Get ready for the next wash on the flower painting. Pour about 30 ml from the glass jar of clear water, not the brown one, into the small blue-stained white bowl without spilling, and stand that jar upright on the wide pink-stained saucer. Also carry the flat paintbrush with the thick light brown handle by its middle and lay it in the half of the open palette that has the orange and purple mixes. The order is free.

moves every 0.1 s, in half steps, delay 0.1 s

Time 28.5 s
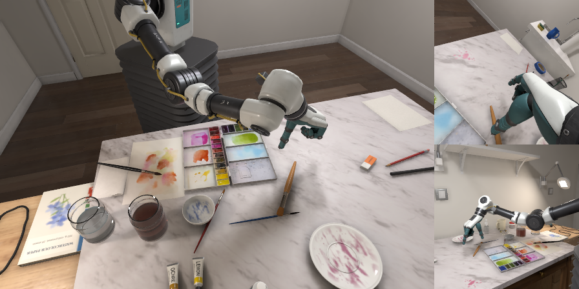C544 R552620375501600500592499539067t515490624i515601624m507544574r490540566l479539560e470592407

R540506463493512480500t500510497i501486484
R550510453490516473500t500510491i501489487
R555510446488520469500t500512483i501490492
R558510446487524468500t501510485i501491498
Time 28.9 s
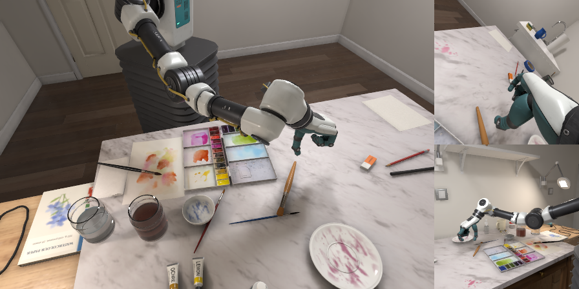C544 R560622367514599495594489531039t516507621i516577610m507544574r490540566l479539560e472590407

R556506449487524468500t501511491i501495500
R554504455486524469500t501510497i500497500
R550504457486526469500t499502499i500496499l500500499
R548500463484528471500t500506498i502489496m500500497r500501498l500500498
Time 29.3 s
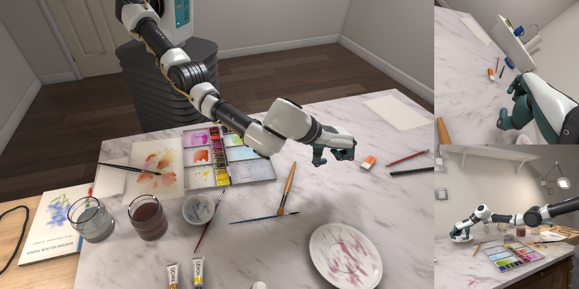C544 R572625356533593483594470518021t517521607i517569608m507544574r490540566l479539560e475587408

R545498466483530472500t500501500i500500501m499500500r500501500l501500500
R540496473484532475500t501503500i499504501m500500501r500500501l500500501
R537492478484532478500l500500501
R526492485488530483500
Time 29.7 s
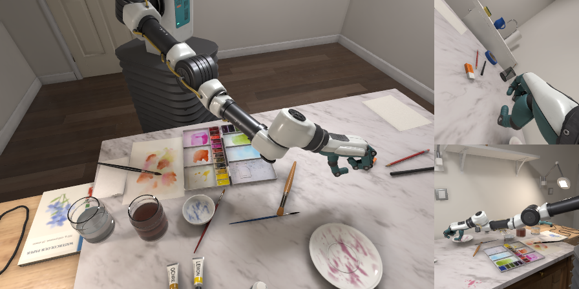C544 R582625347545583467589454503016t517524606i517566608m506543574r490541566l479539560e481584411

R520490490490528487500
R512494494493528492500
R507496500497524498500
R503492500497520498500e519502524
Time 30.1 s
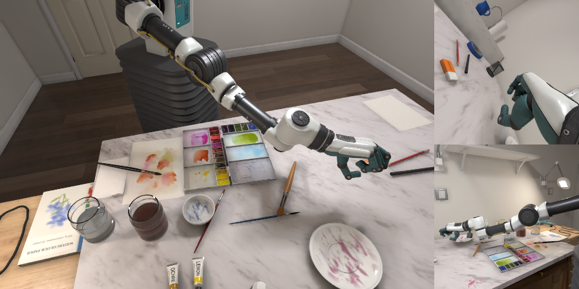C544 R587624343544576453583445489016t517526606i517568607m507544574r490540566l479539560e488582417

R502492501498518499500e523500530
R499496504500516500500e520500527
R497496508500512503500
R494496505502510504500
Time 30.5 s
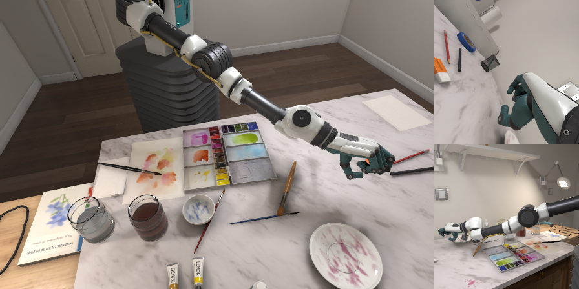C544 R588624342539576448581445480016t517526606i517568607m507544574r490540566l479539560e492582422

R492494501502510504500
R492492501503510502500e495500494
R494494505502510501500e490500487
R492492501502510501500e496500495
